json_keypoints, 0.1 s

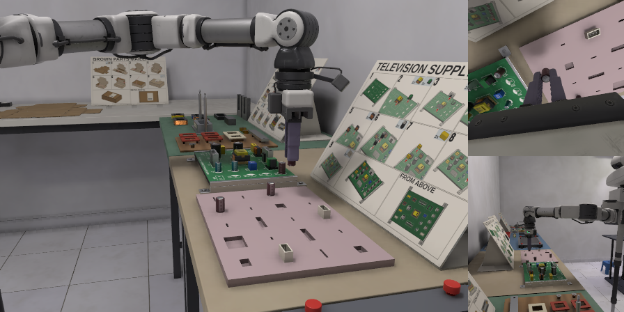R 777 100 97, 0 0 -100, 5 -100 0, 14. Base. Camera 659 -623 279, 1 97 -25, 100 -1 0
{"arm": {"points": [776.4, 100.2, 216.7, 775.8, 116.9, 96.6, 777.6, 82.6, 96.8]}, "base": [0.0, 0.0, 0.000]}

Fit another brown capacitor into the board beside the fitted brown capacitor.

{"arm": {"points": [760.9, 145.0, 216.7, 765.1, 153.8, 96.6, 756.9, 135.1, 96.7]}, "base": [0.0, 0.1, 0.000]}
